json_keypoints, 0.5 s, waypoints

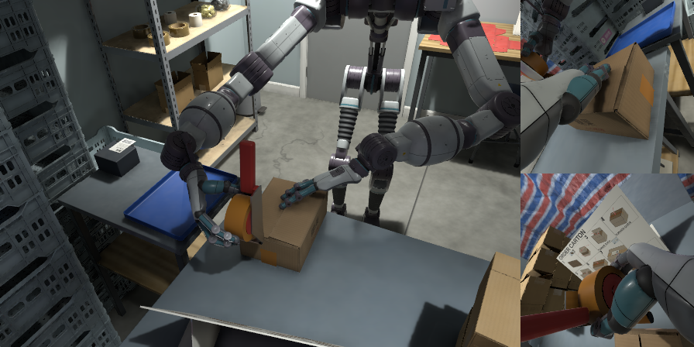R 1041 -243 249, -1 97 -24, 91 -9 -41, 98, tips 21 1 153, 30 120 154, 5 119 154. L 782 -87 63, 21 -14 -97, -44 87 -22, 37, tips 73 -128 92, 38 -179 114, 7 -191 125. Base. Camera 1673 34 913, -74 -26 -62, -29 96 -5
{"right": {"points": [1042.3, -359.4, 277.5, 987.8, -237.3, 273.6, 1095.0, -248.4, 224.6], "thumb": [21.0, 0.7, 153.0], "index": [29.8, 119.9, 154.1], "middle": [5.1, 119.1, 154.1]}, "left": {"points": [756.3, -69.9, 179.0, 769.2, -62.0, 56.7, 794.0, -111.4, 69.2], "thumb": [73.2, -128.0, 91.5], "index": [38.3, -179.5, 113.9], "middle": [6.5, -190.6, 124.6]}, "base": [0.0, 0.0, 0.000]}

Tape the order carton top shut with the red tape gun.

{"right": {"points": [1050.9, -331.0, 232.3, 1004.8, -209.0, 224.5, 1098.4, -220.2, 181.7], "thumb": [25.0, 41.8, 150.1], "index": [29.0, 89.4, 155.1], "middle": [5.8, 104.9, 154.0]}, "left": {"points": [757.5, -69.8, 175.6, 770.0, -62.3, 53.5, 794.2, -108.1, 64.7], "thumb": [72.5, -128.2, 91.6], "index": [37.3, -177.7, 119.3], "middle": [5.6, -184.5, 130.9]}, "base": [0.0, 0.5, 0.000]}
